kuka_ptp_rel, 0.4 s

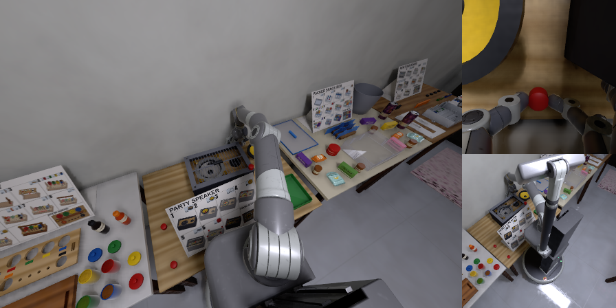R joints 26 83 31 41 -56 74 -116, 780 -192 45, 0 0 -100, -5 100 0, 25, tips 0 -26 176, 30 94 176, 0 22 178, -30 94 176. Torso joints 815. Base. Camera 13 131 940, 61 -21 -77, -32 -95 0

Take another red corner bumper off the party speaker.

PTP_REL {A1 -0.48, A2 1.83, A3 -0.25, A4 -1.80, A5 0.18, A6 -0.40, A7 -0.36}
GRIP(9.3)
